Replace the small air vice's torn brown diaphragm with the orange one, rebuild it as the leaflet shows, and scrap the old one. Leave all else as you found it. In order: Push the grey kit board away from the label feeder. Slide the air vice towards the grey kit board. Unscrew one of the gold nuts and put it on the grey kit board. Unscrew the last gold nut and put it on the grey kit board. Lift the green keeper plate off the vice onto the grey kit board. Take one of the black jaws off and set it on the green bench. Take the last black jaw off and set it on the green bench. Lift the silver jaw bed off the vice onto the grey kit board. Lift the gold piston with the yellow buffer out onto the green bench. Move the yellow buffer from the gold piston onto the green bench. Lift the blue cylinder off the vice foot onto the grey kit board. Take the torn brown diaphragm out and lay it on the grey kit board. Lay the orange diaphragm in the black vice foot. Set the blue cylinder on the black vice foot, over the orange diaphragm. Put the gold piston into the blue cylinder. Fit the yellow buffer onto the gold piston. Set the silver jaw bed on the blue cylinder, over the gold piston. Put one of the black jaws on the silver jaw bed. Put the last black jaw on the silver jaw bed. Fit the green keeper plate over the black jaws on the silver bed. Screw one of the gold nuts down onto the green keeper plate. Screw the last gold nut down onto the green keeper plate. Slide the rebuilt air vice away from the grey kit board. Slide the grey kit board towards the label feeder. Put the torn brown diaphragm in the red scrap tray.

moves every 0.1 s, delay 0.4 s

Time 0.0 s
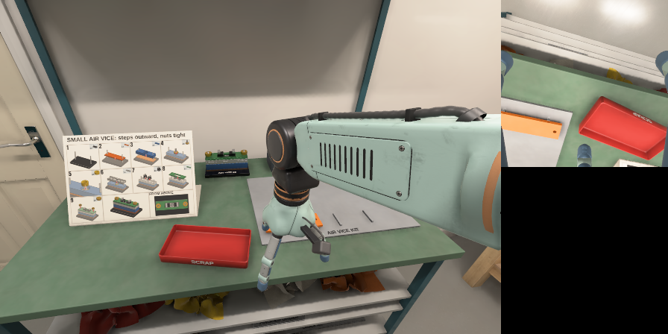C531 R518595326500600501401500510142t500418647i571541647m429541647e550516247 E506531

hold
R500498500
R500493500e500494499
R500487500e499487499
R500483500e499482499
R500478500e499480499
R500475500e499480499
R500478500e499481499
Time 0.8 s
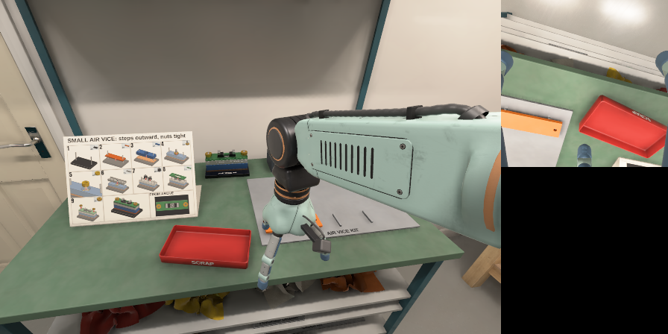C531 R518595326500600501401499510142t500418647i571541647m429541647e550517247 E506531

R500480501e499481500
R500480501e499480500
R500478501e500479499
R500478500e500479499
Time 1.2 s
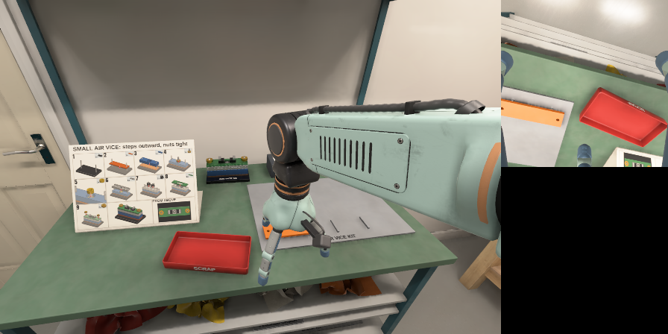C531 R518593328500600501401499510142t500418647i571541647m429541647e549517248 E506531

R500480500e500479500
R500479501e500478500
R500478501e500477500
R500478501501500500500e500476499
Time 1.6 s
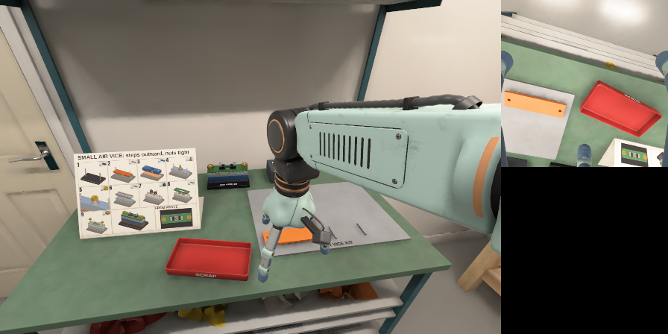C531 R518592329500600501401499510142t500418647i571541647m429541647e549517248 E506531

R500479500e500476499
R500480500e499476500
R500481500e499476501
R500482500e499476501
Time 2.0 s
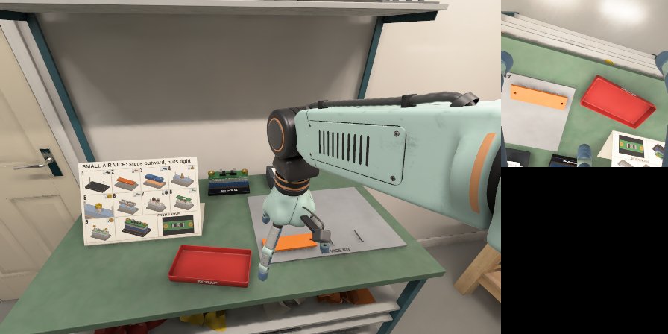C531 R518592329500600501401499510142t500418647i571541647m429541647e549517249 E506531

R500486500e498476502
R500493499499500500500e498482503
hold
R500502499
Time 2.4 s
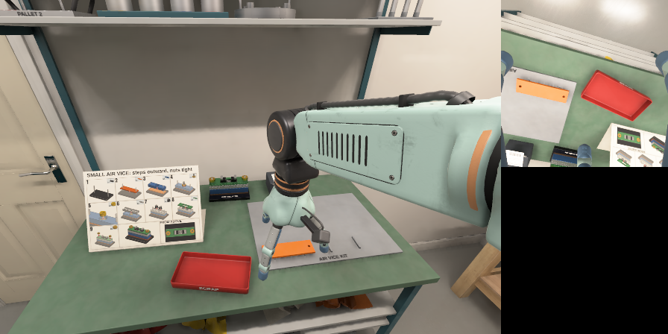C531 R518593330500600502401499510142t500418647i571541647m429541647e549516249 E506531

hold
hold
hold
B501501500
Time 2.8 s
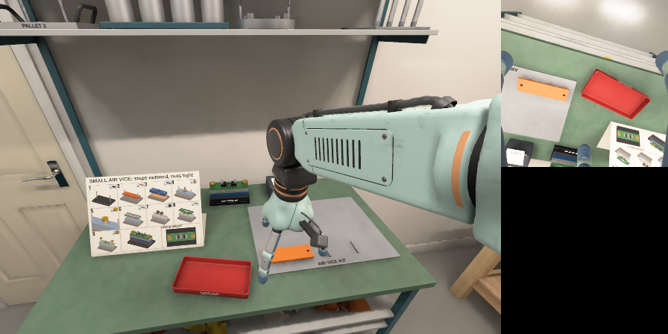C531 R518597330500600501400500510142t500418647i571541647m429541647e548514250 E506531

B505504503
B513509509
B521516515
B528522519
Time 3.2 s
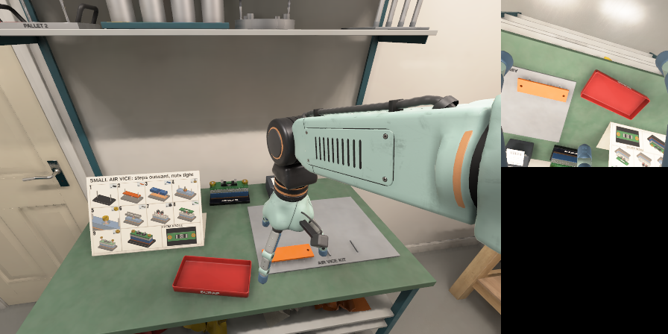C531 R518596330500600501401500510142t500418647i571541647m429541647e548515250 E506531

B535527523
B540532527
B542534530
B544535531
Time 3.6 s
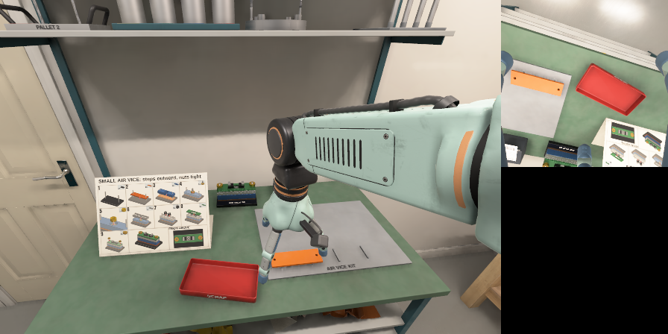C531 R518596330499600501401499510142t500418647i571541647m429541647e549515249 E506531

B544535531
B542534529
B538531527
B534527524
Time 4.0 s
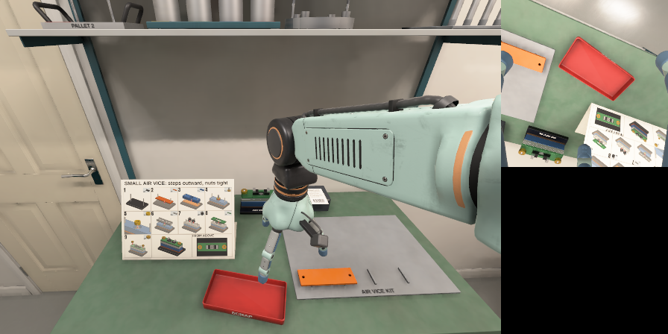C531 R518596330500600501401500510142t500418647i571541647m429541647e550515248 E506531

B528522520
B521516514
B513510509
hold
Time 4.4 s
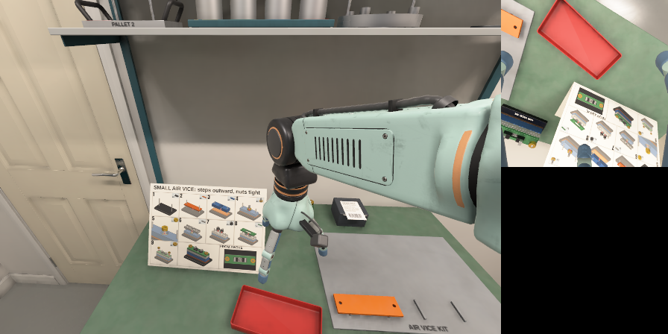C531 R518596330500600501401500510142t500418647i571541647m429541647e550514248 E506531

hold
hold
hold
hold
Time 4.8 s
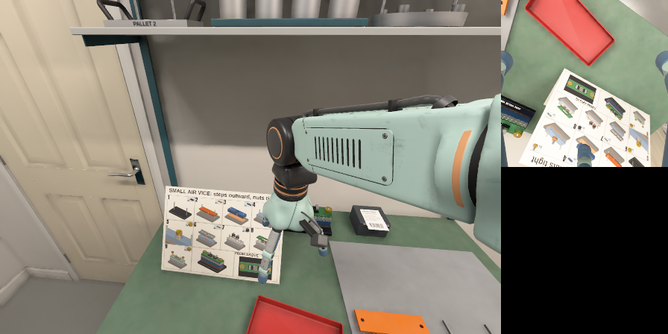C531 R518596330500600501401500510142t500418647i571541647m429541647e549514250 E506531

E499502
E490519
E477546
E464570
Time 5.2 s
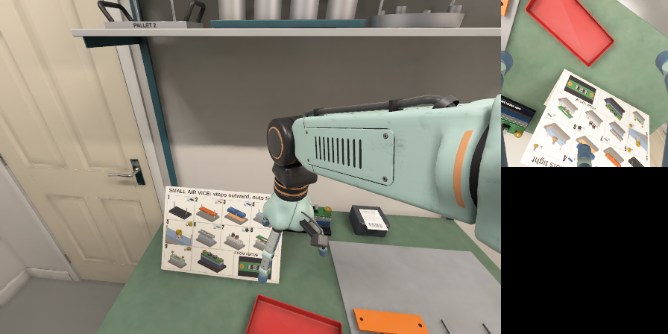C531 R518596330500600501401500510142t500418647i571541647m429541647e548515251 E506531

E461577
E469560
hold
hold
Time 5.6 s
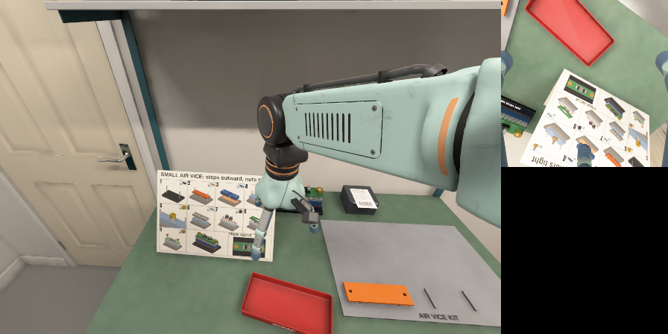C537 R512594332500600501400500504142t500418647i571541647m429541647e547512254 E502537

hold
hold
hold
hold
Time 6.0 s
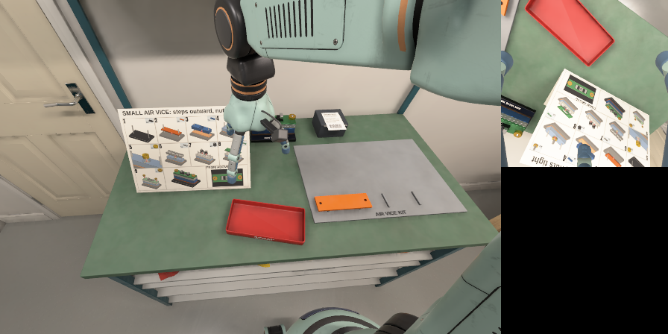C551 R499589336499600501400500492142t500418647i571541647m429541647e543507263 E495552

R501501500t500501500i499500500m501500500
R509505501500501500500t500512500i490494500m510494500
R518509503500502500500
R530515505500504500500t500510499i491495499m509495499
R540520506500505500500t500507499i491495499m509495499
R545523507500506500500t500506500i490494500m510494500
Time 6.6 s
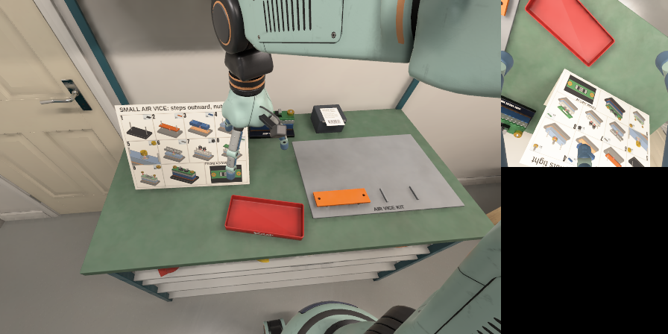C552 R499589336499600501400500491142t500419647i570540647m430540647e543507263 E495552

R546524507500506500500t500505500i490494500m510494500
R546524507500506499500t500506500i489494500m511494500
R546523507500506499500t500507500i490494500m510494500
R546524507500506499500t500508500i490494500m510494500
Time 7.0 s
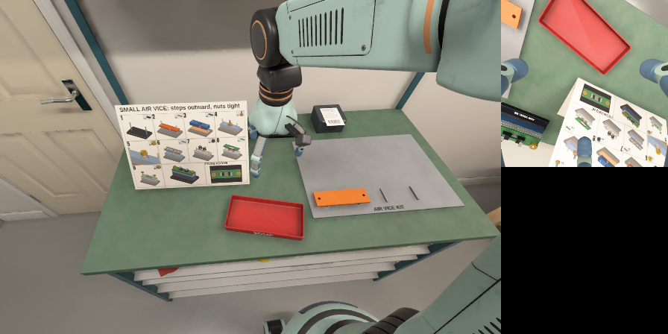C552 R514596338499600501400499498115t500434646i556532646m444532646e546507262 E495552

R547524507500506499500t500509500i490494500m510494500
R546524507500506499500t500509500i491495500m509495500
R546524507500506499500t500509500i496498500m504498500
R546524508500505499500t500511500i497498500m503498500
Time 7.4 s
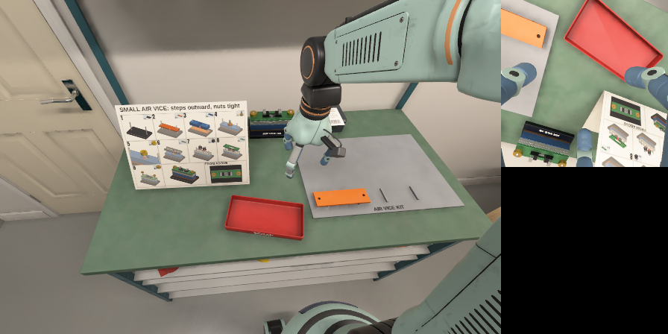C552 R534607342499600500400499507090t500441646i544525647m456525647e549507264 E495552

R546524508500506499500t500503500i494497499m506497499
R546524508501506499500t500516497i477487493m523487493
R547524508501506499500t500503499i496498499m504498499
R546524507500506499500t500518496i485491494m515491494
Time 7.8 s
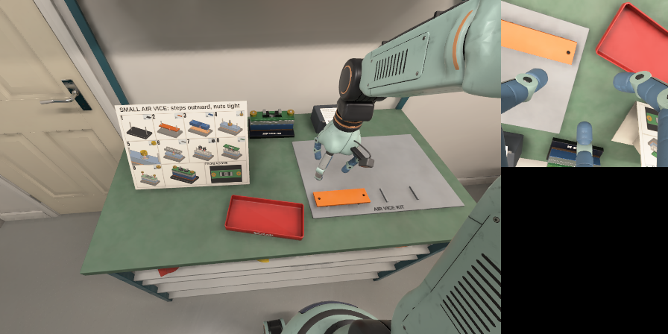C552 R555618345499600500401499516069t500453647i535520647m465520647e552509271 E495552

R545524507500506499500t500497501i512507503m488507503
R546524508500506499500t500496502
R546524508500505499500
R546525508500505499500
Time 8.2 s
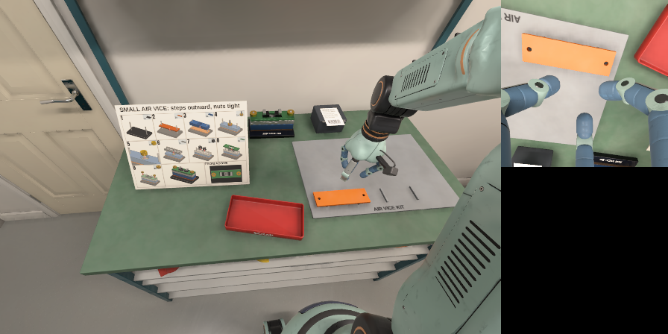C552 R575629348499600500403499525043t500464645i523513644m477513644e558513280 E495552

R546524508500506499500
R545524508500506499500
R542523508501506499500
R533518506501504499500
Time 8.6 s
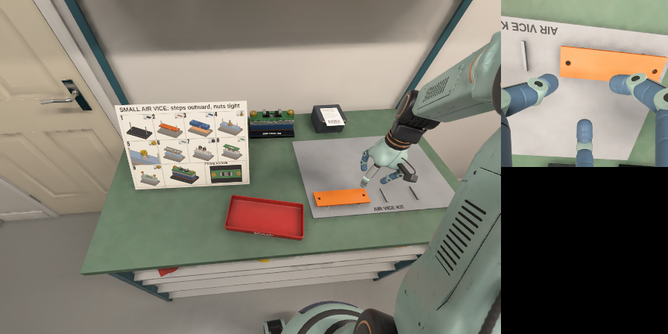C552 R596639351499600500406499533059t500462647i532519646m468519646e568519290 E495552

R523512504500503499500
R511506502
R503502501
hold
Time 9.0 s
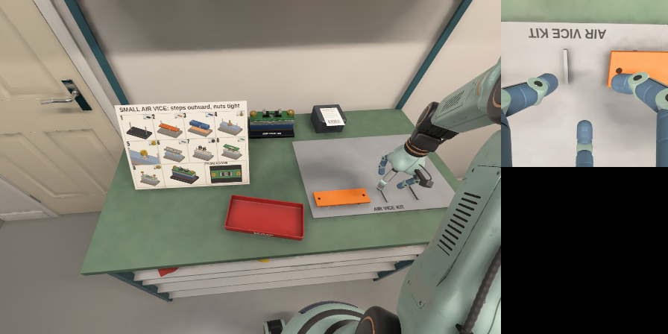C552 R615649354499600500409499542060t500462647i533519646m467519646e580529299 E495552

hold
R500508499
R501517498
R501523499
R501526499
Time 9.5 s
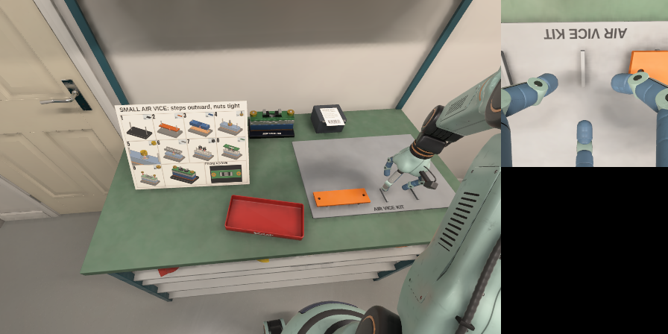C552 R619652355500600500410500543060t500462647i533519646m467519646e584532301 E495552

R501525499
R500522498
R500514492
R501504486
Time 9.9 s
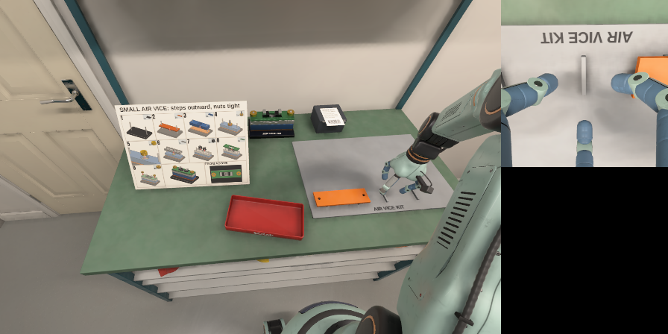C552 R620658355500600500410500543060t500462647i533519646m467519646e586535303 E495552

R501499483
R501500481
R501501480m509494499
R501501479499500500500m516490499
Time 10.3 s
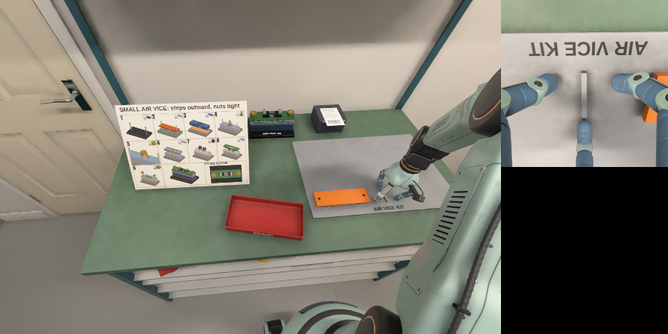C552 R620667353500600500410500543060t500462647i533519646m467519646e588540306 E495552

R501502477m523486499
R501504477m528484498
R501503477m535479496
R501503476m542475495
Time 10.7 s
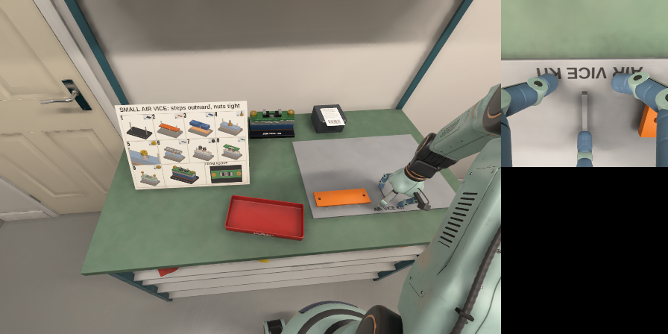C552 R621667347500600501410500543074t500462647i533519646m450529647e589536302 E495552

R501503476m542475492
R501504477m540476490
R501504477m539477488
R500504477m534479488
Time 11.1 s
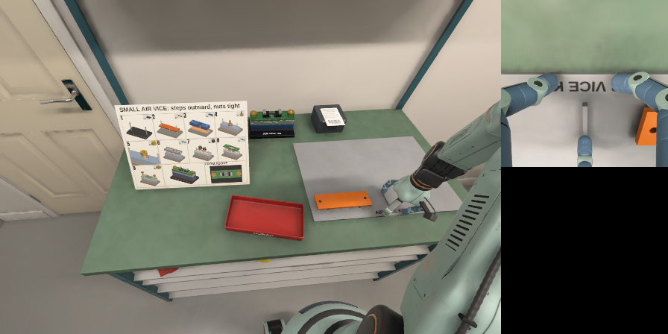C552 R622666339501600502410500543076t500462647i533519646m447531647e589533299 E495552

R500503477m529482488
R501502478m521487490
R501500480m514492493
R501499483m508495496
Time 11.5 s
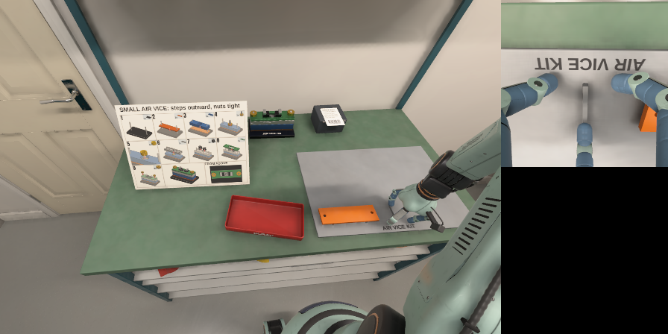C552 R622666331501600502410500543061t500462647i533519646m466520646e590531295 E495552

R500499495m505498498
R499498507m502499499
R499492508m499502501
R500483504m488508504
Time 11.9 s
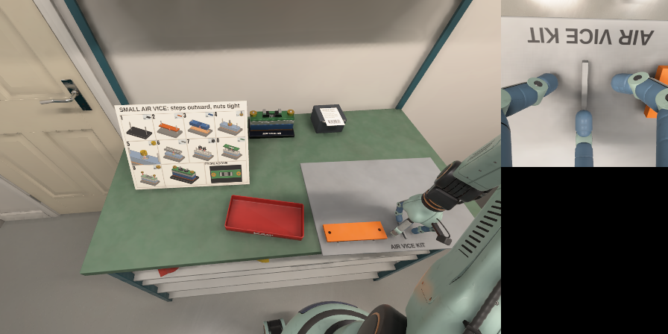C552 R623667323500600501410500543048t500462647i533519646m483509642e591530293 E495552

R500475500m484510505
R500471499m486508504
R500475500m491505502
R500483501
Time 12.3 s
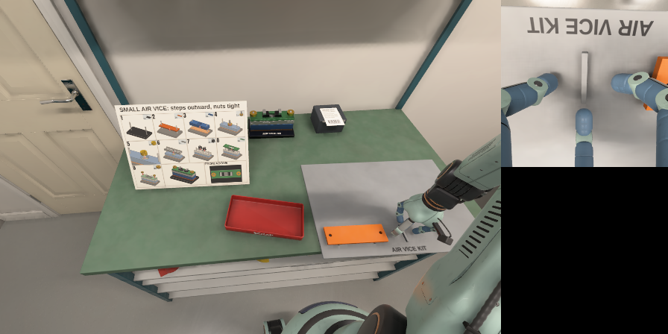C552 R622666324500600500410500543047t500462647i533519646m485508641e590529293 E495552

R500492500
hold
hold
hold
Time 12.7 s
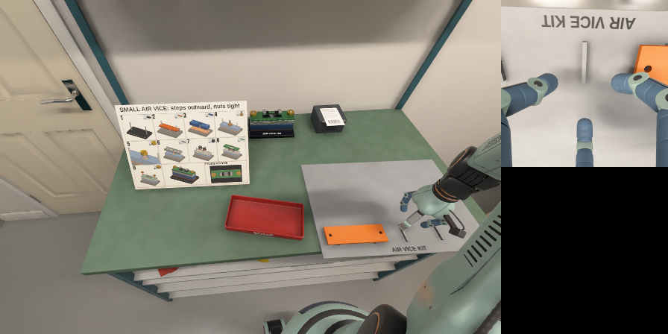C552 R622654324501600500410501543059t500462647i533519646m469518646e585523287 E495552

hold
R494499508501500500500t500494500i505503500m495503500
R486498517t500482500i515509500m484509500
R476497526502500500500t500480500i518510500m482510500
R469496534503500500500
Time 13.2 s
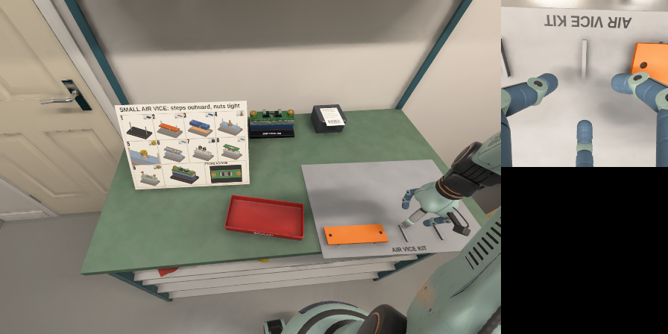C552 R622652324500600500410500543060t500462647i533519646m467519646e584522286 E495552

R466496538504500500500
R465496540504500501500
R465496539504501501500t500499500
R465496540504501500500
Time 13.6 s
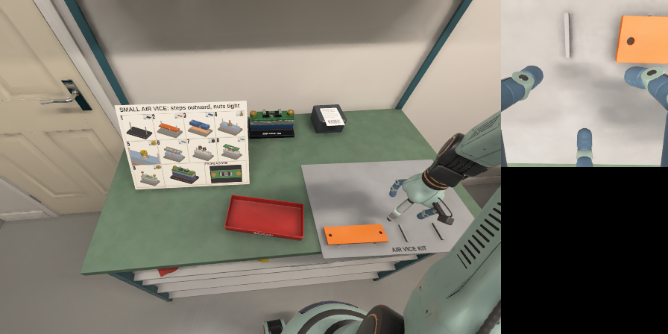C552 R614651333500600502410500543095t500444647i547527647m452527647e581522288 E495552

R464496540504500500500
R464495539504500501500
R465495540504500501500
R465496540504500501500
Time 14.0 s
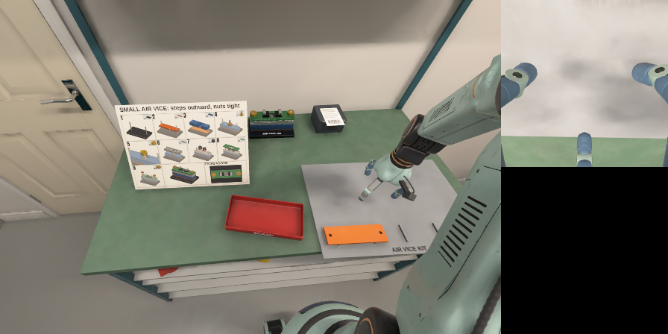C552 R599649350500600507410497544103t500440647i552530646m449530647e574522293 E495552

R465496540504501501500
R465496539504501500500
R465496540504500500500
R464496540504500501500
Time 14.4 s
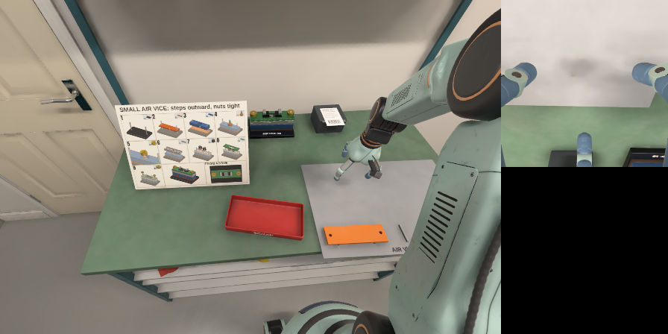C552 R583647368500599512410495544103t500440647i552530646m449530646e566525299 E495552

R464496540504500501500
R464496540504500500500
R465496540504501500500
R465496540504501501500
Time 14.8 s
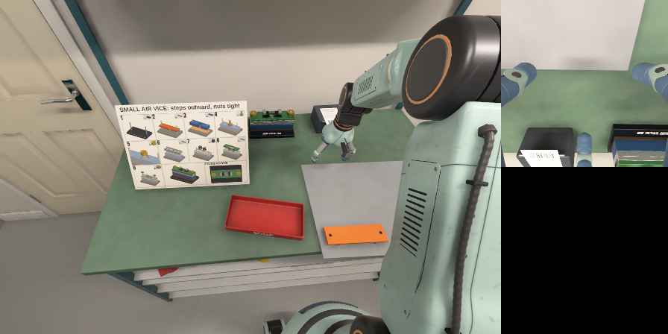C552 R567645386500598517411492544103t500440647i552530646m449530646e560530306 E495552

R465496539504500501500
R465496539504500501500
R465496540505500500500
R465496540505500500500
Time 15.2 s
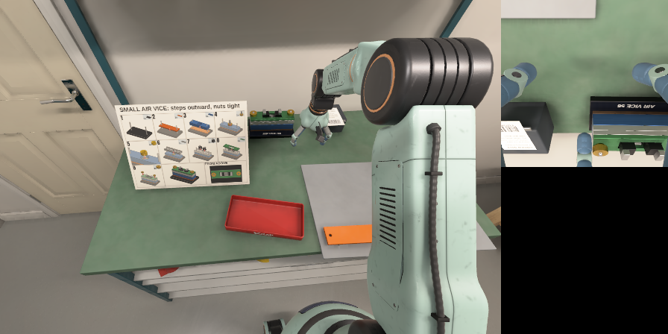C552 R551643404500598522411490545103t500440647i552530646m449530646e552538314 E495552

R465496540504501501500
R467496538504501501500
R474497530504500500500
R483498520
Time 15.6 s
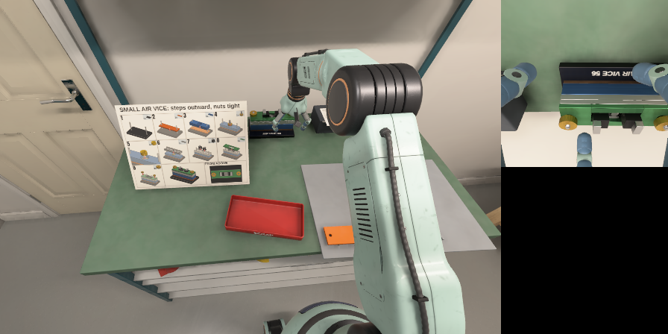C552 R535641422500596527411487544103t500440647i552530646m449530646e545550322 E495552

R492499510
hold
hold
hold
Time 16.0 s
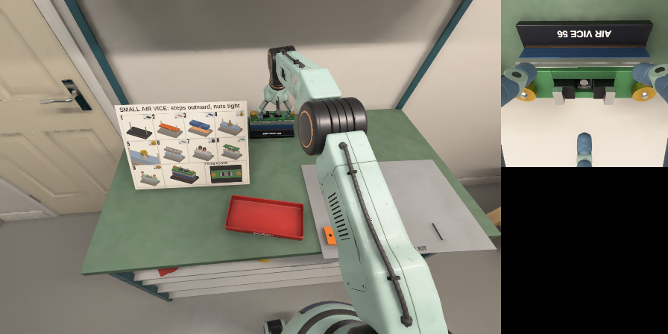C552 R522639436500595531412485544103t500440647i552530646m449530646e538570330 E495552

R499509502
R498518503
R497526502501500500500
R497529502
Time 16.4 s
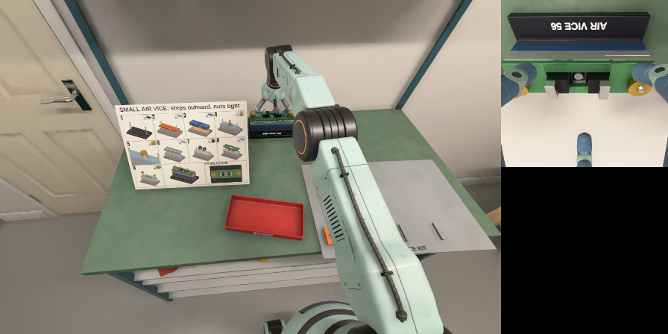C552 R521639438499595532412484544103t500440647i552530646m449530646e537577332 E495552

R499529501
R500530500t500507500i494497500m505497500
R500525500t500513500i489494500m511494500
R500521500500499500500i489494500m511494500
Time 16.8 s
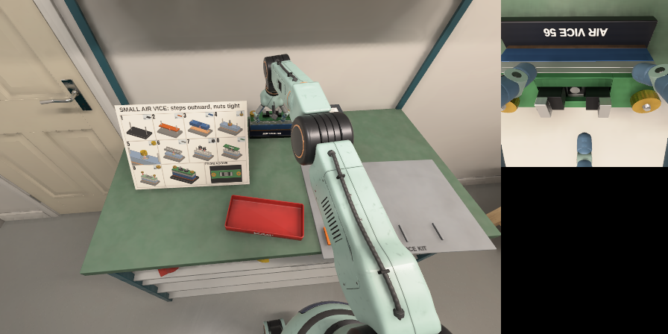C552 R520648438499594533412484544103t500440647i552530646m449530646e536580333 E495552

R500511500i495497500m509495500
Rt500503500i496497500m499500500
Rt500504500i496498500
Rt500507499i490494499m511494499
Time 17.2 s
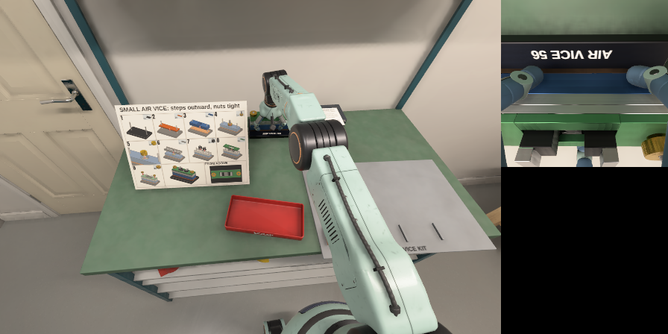C552 R520659439499594533412484544087t500449647i545526646m455526647e536586334 E495552

Rt500523494i471484491m532481491
Rt500536486i457476477m548472477
Rt500530489i463482481m545474480
R501500497t500519494i480497493m538478486
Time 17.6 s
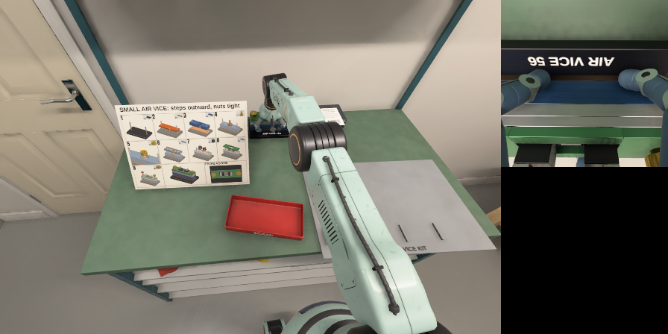C552 R520661439499594533411484543079t500455647i539522646m455526647e536588334 E495552

R503500492t500509498i497510504m530481492
R504500488t500499500i506516507m522485495
R505501485t500490502i514518508m514488498
R506500482500500500500t500487503i514515505m513488498
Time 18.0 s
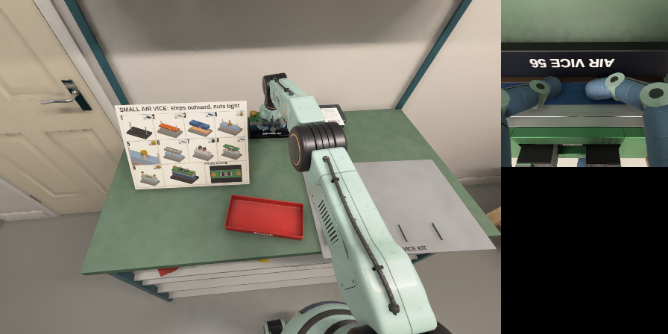C552 R520661438499595532412484544052t500467644i518498637m457527647e536588334 E495552

R507499480t500489503i515510504m514487500
R508499480i510506502m522482501
R508499480m530477501
R506499483m538471501
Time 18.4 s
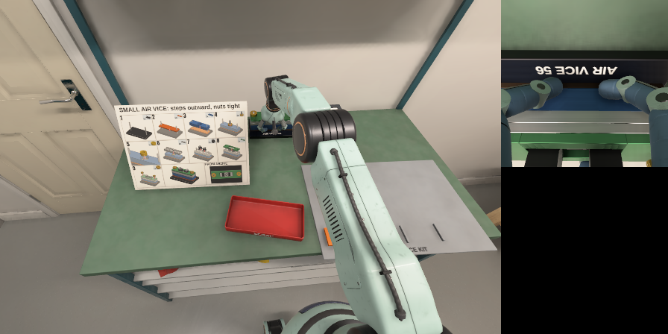C552 R522662434499595533411484543069t500465644i526514644m448535646e537578331 E495552

R505500488m543468499
Rm545466496
Rm547464493
Rm549462490
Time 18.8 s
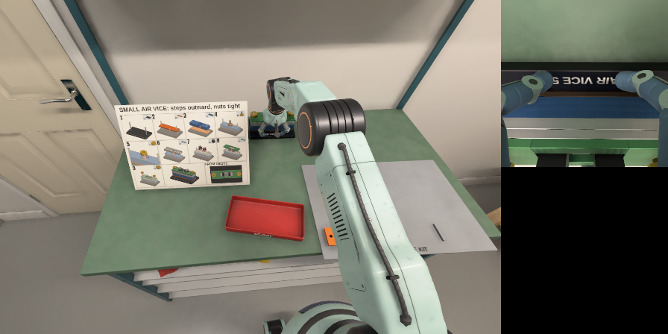C552 R523661430499595531411485543091t500457647i537521647m439542643e538571330 E495552

Rm550461488
hold
Rm549461487
Rm548461487
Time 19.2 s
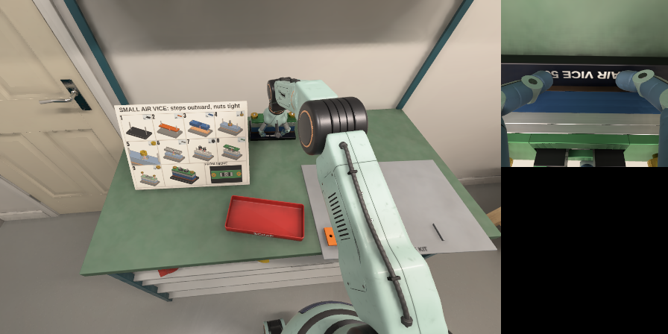C552 R524661430499595532411484543087t500457647i538521647m444537645e538570329 E495552

Rm547461487
Rm547461487
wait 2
Rm544463486
hold
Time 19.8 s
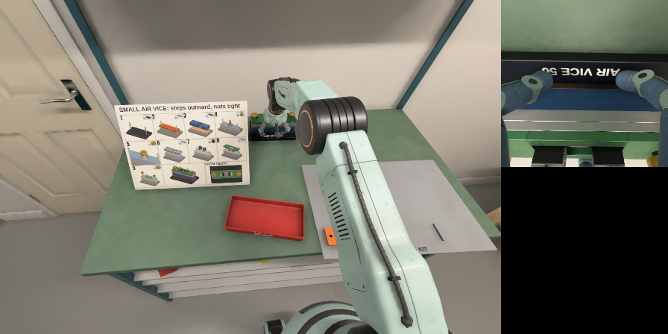C552 R523661430499594533411484543084t500456647i538521647m446534646e538570329 E495552

hold
hold
hold
hold
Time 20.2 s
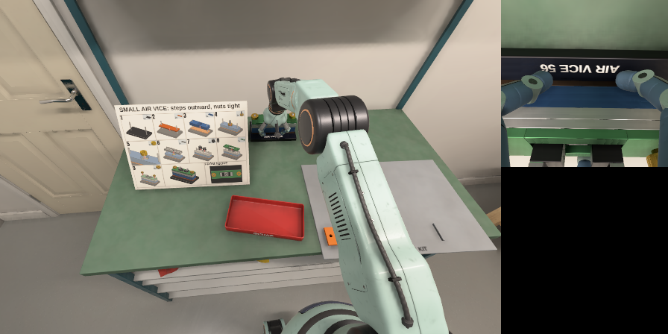C552 R523660430499594534411484542082t500456647i538521647m448530647e538569329 E495552

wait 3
R507503484
R509503478
R511503473
R512503472
R511503473
R511503473
R511503474
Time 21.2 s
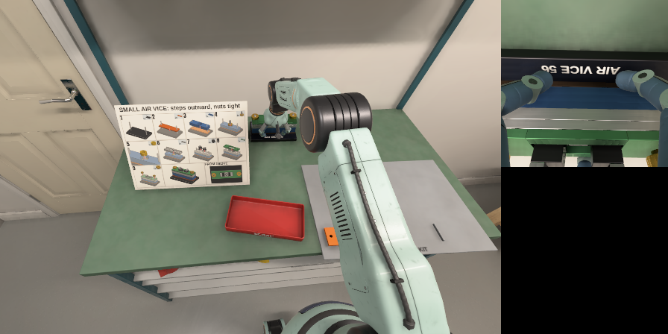C552 R524661428499594533411484542083t500456647i538521647m447531647e539566328 E495552

R511503474
R511503473
R511503473
R511503471
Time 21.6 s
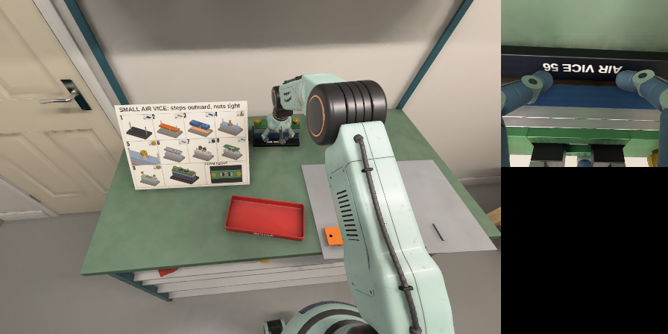C552 R527660421499594534411484542082t500456647i538521647m449530647e540558325 E495552

R511503471
R511503472
R511503473
R510503474
